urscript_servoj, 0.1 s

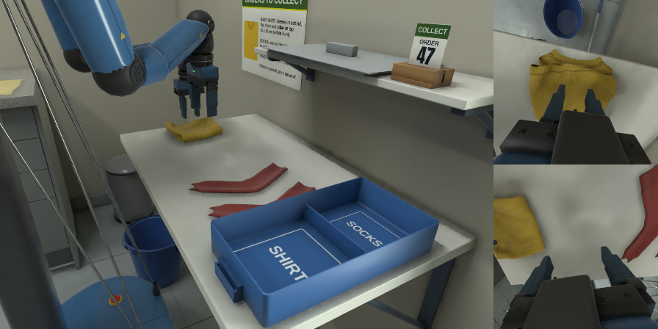R joints -38 13 95 0 -109 31, 417 50 967, 0 -1 -100, 12 -99 1, 89. L joints 8 3 93 0 -96 83, 452 273 882, 0 1 -100, 100 3 0, 38. Torso joints 806. Base. Camera 73 -860 1257, 43 79 -44, 88 -47 1
servoj([-0.6715, 0.2270, 1.6649, -0.0073, -1.8963, 0.5448]) # right
rq_move(12) # right
servoj([0.1480, 0.0537, 1.6192, -0.0076, -1.6722, 1.4545]) # left
rq_move(152) # left
set_torso([0.806])
set_base([0.000, 0.000, 0.0000])

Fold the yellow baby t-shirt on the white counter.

servoj([0.1481, 0.0492, 1.6084, -0.0070, -1.6580, 1.4541]) # left
set_base([0.000, 0.000, -0.0002])
